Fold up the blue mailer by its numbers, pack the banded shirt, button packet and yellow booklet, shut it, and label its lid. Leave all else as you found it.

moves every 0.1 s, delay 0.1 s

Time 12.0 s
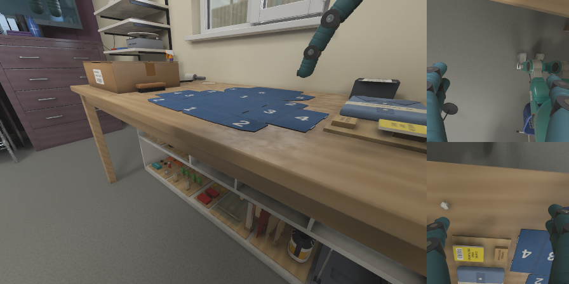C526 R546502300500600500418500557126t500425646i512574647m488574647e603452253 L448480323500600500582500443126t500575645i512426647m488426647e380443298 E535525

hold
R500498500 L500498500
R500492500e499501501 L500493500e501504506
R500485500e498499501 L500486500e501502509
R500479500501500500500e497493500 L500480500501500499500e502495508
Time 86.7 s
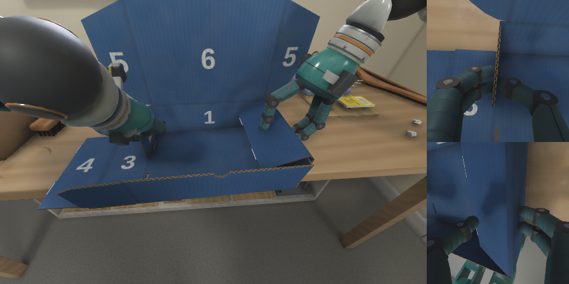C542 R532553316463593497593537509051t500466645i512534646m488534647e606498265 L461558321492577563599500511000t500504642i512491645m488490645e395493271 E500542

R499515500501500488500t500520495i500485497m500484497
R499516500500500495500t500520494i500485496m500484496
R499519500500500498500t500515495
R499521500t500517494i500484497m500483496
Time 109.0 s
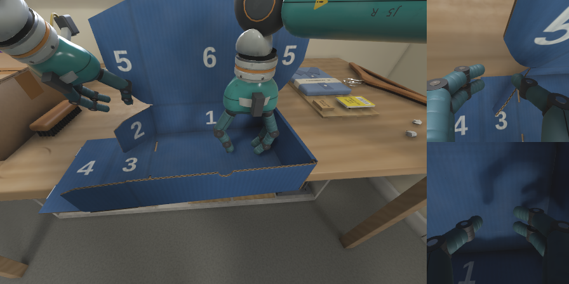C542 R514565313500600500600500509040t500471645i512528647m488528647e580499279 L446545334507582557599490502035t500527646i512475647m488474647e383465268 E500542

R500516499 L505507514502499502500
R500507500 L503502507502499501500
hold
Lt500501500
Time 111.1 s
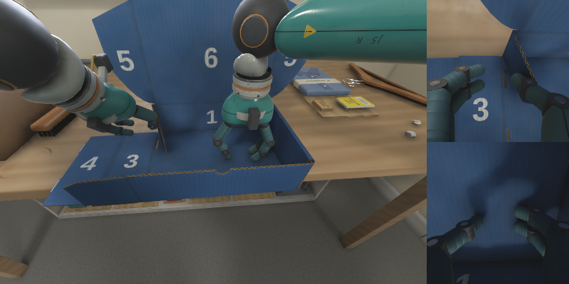C542 R514568314500600501600500509040t500471645i512528647m488528647e579500279 L460556322506580559600491502034t500526646i512475647m488475647e391478273 E500542

L534497500499496490500t500498499i500501499
Ri500499500 L532498510499494486500i500502500m500501500
Rt500496501 L530498518500494485500i500501500
L526498524502496489500t500497499i500503499m500503499
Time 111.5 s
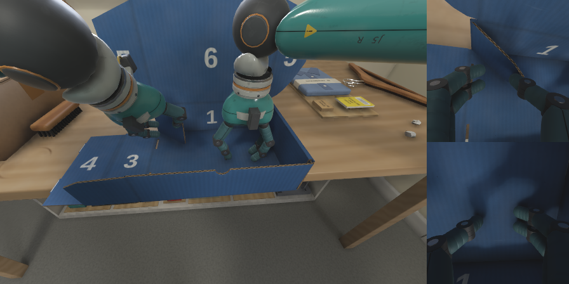C542 R514568314500600501600500509040t500471646i512528647m488528647e579500279 L475555325516579559596473510030t500523645i512476647m488476647e397484276 E500542

L521500527503499495500t500493498i500505498m500506498
L513501521503501499500t500491498i500507498m500507498
Rt500496501i500499500 L503499510i500505499e505497503
L485494489499501502500t500499500i500501500m500501500e488488496
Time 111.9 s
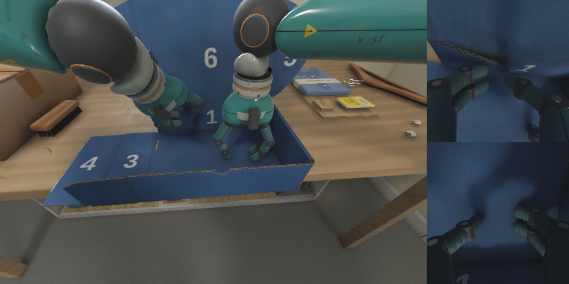C542 R514568314500600501600500509040t500471645i512528647m488528647e579500279 L481555333519576562595469509016t500515643i512482645m488482645e402486278 E500542

L468489471496501506500t500507502i500496501m500496501e473480489
Rt500496501m500500501 L456488469495503510500t500519503i500485502m500485502e468474486
L450489477495505511500t500520502i500484502m500483502e466469483
L452489479487501499500i500488501m500487501
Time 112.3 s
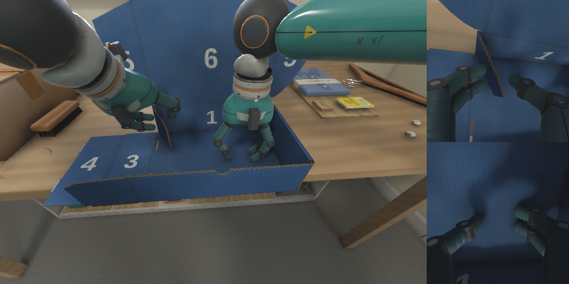C542 R514568314500600501600500509040t500471645i512528647m488528647e579500279 L464550321512581557598481506042t500530646i512471647m488471647e389475272 E500542

L459487477479495484500t500506500i500494500m500494500
L468488476477492477500
L474491477478491476500
Rt500495501 L477494475478488476500
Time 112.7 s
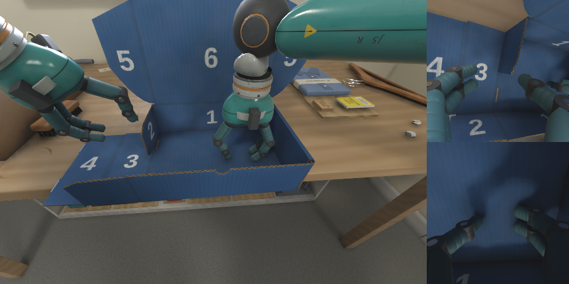C542 R514568314500600501600500509040t500471645i512528647m488528647e579500279 L449545310533589532587458525054t500536646i512465647m488465647e373462256 E500542

Rm500501500 L478501467478485478500
L479509459477482480500
Rm500501501 L483516452477480484500
L487519453480481489500
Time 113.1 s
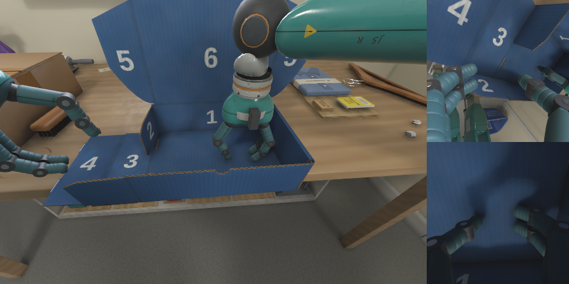C542 R514568314500600501600500509040t500471645i512528646m488528646e579500279 L440548292552584516561450561054t500536646i512465647m488465647e365459240 E500542

Rt500495502 L492516464485485493500e494497483
L495510478490491495500e497497491
Rm500501501 L498505491495496498500
hold
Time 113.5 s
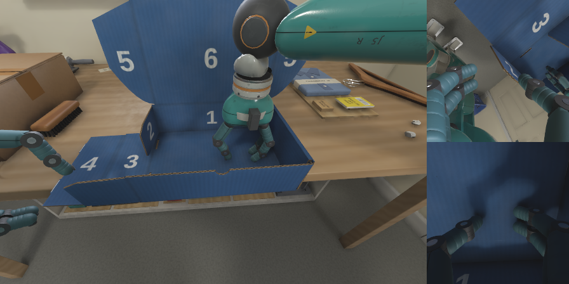C542 R514568314500600501600500509040t500471645i512528647m488528646e579500279 L438553281557582512546457577054t500536646i512465647m488465647e363458235 E500542

Ri500500501
hold
L502501502
Rm500502501 L509502504
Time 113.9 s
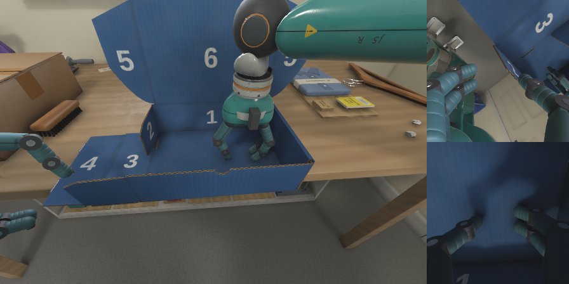C542 R514568314500600501600500509040t500471645i512528647m488528647e579500279 L438552281556582512547457577054t500536646i512465647m488465647e363458236 E500542

L517503506
L526503509
L526503513
L515501517501501500500
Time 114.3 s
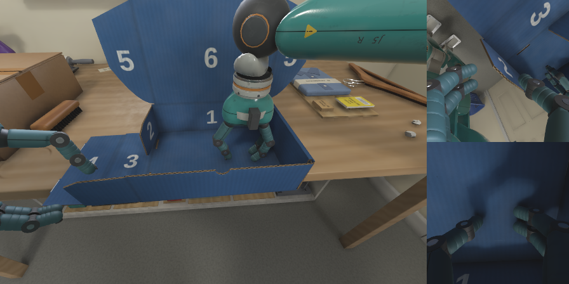C542 R514568314500600501600500509040t500471645i512528647m488528647e579500279 L448554285557582512547457577054t500536646i512465647m488465647e366462243 E500542

L505499523505507501500
L506497532512518502500
L515495537518526503500
Ri500500499 L526495534520529504500
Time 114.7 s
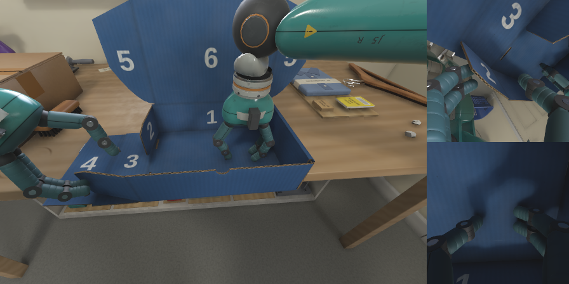C542 R514568314500600501600500509040t500471645i512528647m488528647e579500279 L452552297557581511564447556055t500536646i512463647m488465647e370466251 E500542

Rt500494502i500500499 L533496526521528504500i500502500
Ri500500499 L538497516521528504500e521507528
Ri500500501 L541498505520529503500i500503500e522506526
L541499494519529501500
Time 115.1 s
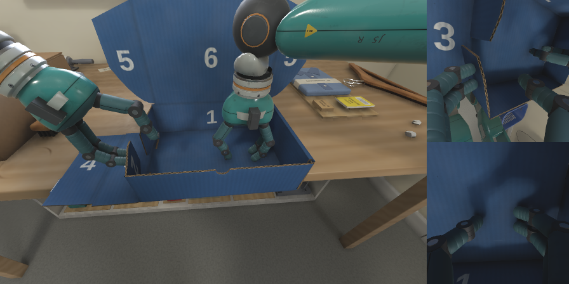C542 R514568314499600501600501509040t500471646i512528646m488528647e579500279 L468551304557581511581442505055t500536646i512464647m488464647e379470263 E500542

Rt500493501 L538500484518529500500
L533502475517528500500i500500499
L526502472515524500500
L518502475510516499500i500499500
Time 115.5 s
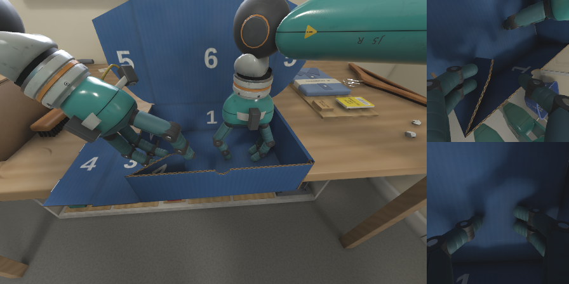C542 R514568314500600501600500509040t500471645i512528647m488528646e579500278 L483551295560580507574448458054t500536646i512465646m488464647e384474268 E500542

Ri500501500 L504500489502504499500
L484497517491486500500m500502500
L467494535482473500500m500502499e489484491
L456491532478467500500
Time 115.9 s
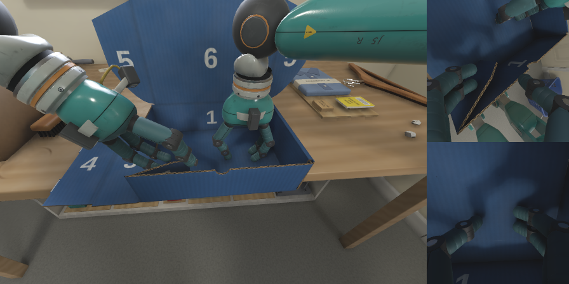C542 R514568314500600501600500509040t500471645i512528646m488528646e579500278 L478550299559580508579444475054t500536646i512464647m488465647e382472266 E500542

L449490519478466499500t500501500i500499500m500499500
Rt500494502 L445493502481471499500
Rt500495502m500503502 L443498491485479499500
L445506486491491501500
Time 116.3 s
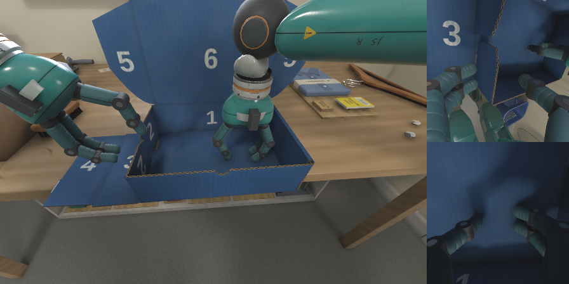C542 R514568314500600501600500509040t500471645i512528646m488528646e579500278 L454547301557582511578443526055t500537646i512464647m488464647e371465252 E500542

L445513485495499502500
L446516484497503502500
L450520485498503502500
Rt500494501 L459527489499503502500e494503487
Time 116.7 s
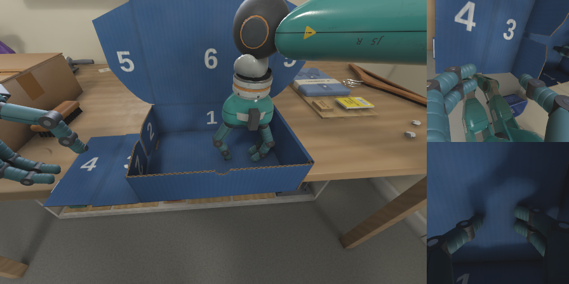C542 R514568314500600500600500509040t500471646i512528646m488528647e579500278 L431553294554584506580447528056t500537646i512464647m488464647e364463240 E500542

L470536493e499511498
L482545497
L497541500
L518523502
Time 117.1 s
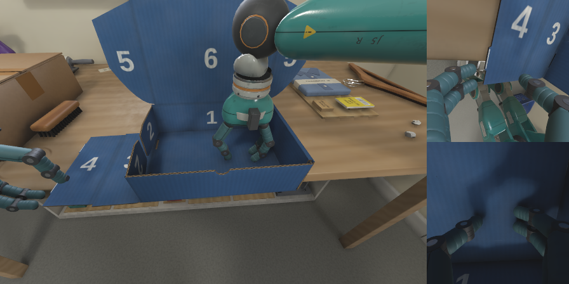C542 R514568314500600500600500509040t500471645i512528646m488528647e579500279 L422570291553584504581447527056t500537646i512464647m488464647e365471241 E500542

Rt500495501 L528504503500500501500t500498500i500501500m500501500
L518493502500501502500t500493498i500505499m500505499
L506483500501502502500t500498500i500501500m500501500
L505468499502504504500t500492499i500507499m500507499
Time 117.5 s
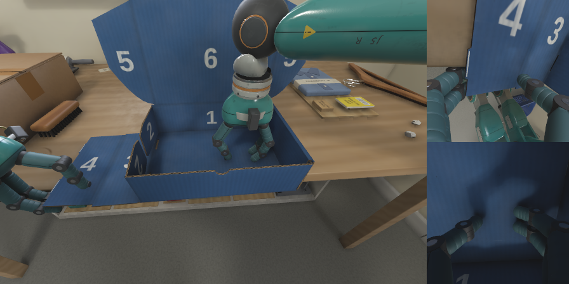C542 R514568314500600500600500509040t500471645i512528646m488528647e579500279 L430568292552585504582449525049t500533645i512466646m488467646e366470244 E500542

L511456499502505506500t500502501i500500501m500500501
Rm500503501 L518454501502506507500
Rt500495502i500499500 L523456502502507507500
L529460502502507508500
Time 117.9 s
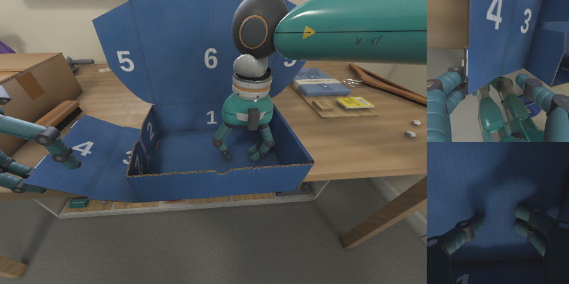C542 R514568314500600500600500509040t500471645i512529646m488528646e579500279 L437549292544590503589456516051t500534646i512466647m488465647e366459244 E500542

L535465503502506509500i500501499m500502499
L540470505502505509500e520491533
L544476506501504509500m500503499e527493541
L547483506500502510500e535497546
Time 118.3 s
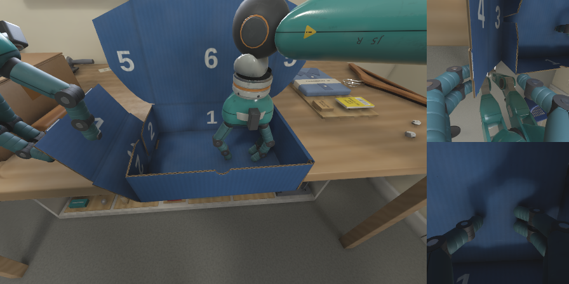C542 R514568314500600501600500509040t500471645i512528646m488528646e579500279 L454535293531595503595469508051t500534646i512466646m488466647e375454258 E500542

L543490506499501508500i500502500e537500542
L530496504499500505500
L507500501
L473500498500500495500
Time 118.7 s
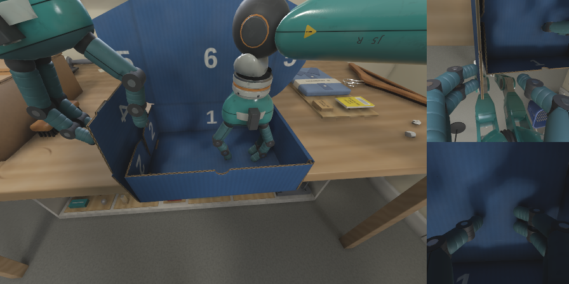C542 R514568314499600500600501509040t500471645i512528646m488528646e579500278 L466532295523597502597477507050t500534646i512467646m488467646e385454269 E500542

Ri500499501m500503502 L448498496500500490500t500505500i500496500m500495500
L440493496501500489500i500495500
L442495499500500489500
Rt500495501 L446508506500500485500
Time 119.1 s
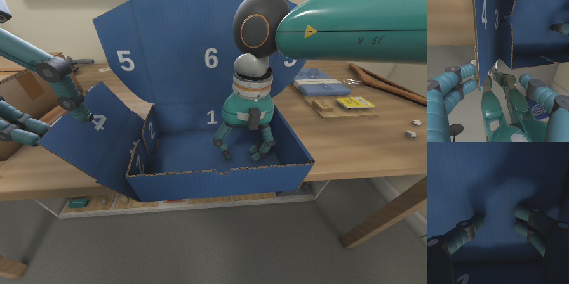C542 R514568314500600501600500509040t500471646i512528647m488528647e579500279 L442530293537593503592463507058t500539646i512463646m488463646e368451246 E500542

L451517510501500483500
L462517510501501486500
L477512507501501491500
L491506503
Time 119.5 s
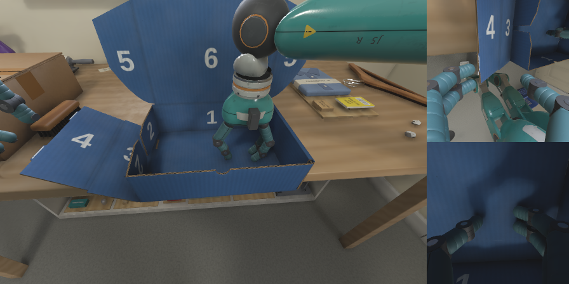C542 R514568314500600501600500509040t500471645i512528647m488528647e579500279 L426536296555583504583445507059t500539646i512462646m488463646e363454235 E500542

hold
Rm500504501 L500500501500500500500
Ri500500499
hold
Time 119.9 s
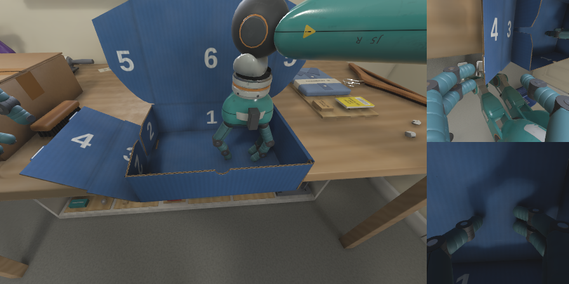C542 R514568314500600501600500509040t500471645i512528647m488528647e579500279 L425536296556583504583444506059t500539646i512462646m488463646e363454235 E500542

L499503501
L493510500500500499500
L485520499500500498500e499504499
L476530499500500497500e499508500
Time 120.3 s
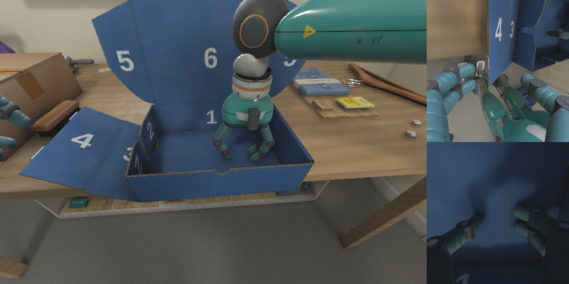C542 R514568314500600500600500509040t500471645i512528646m488528646e579500279 L422540296557582505582443506059t500539646i512462646m488463646e363455235 E500542

L470537499500500496500
L467541498500500496500
L475536498500500497500
Ri500501501 L496524500
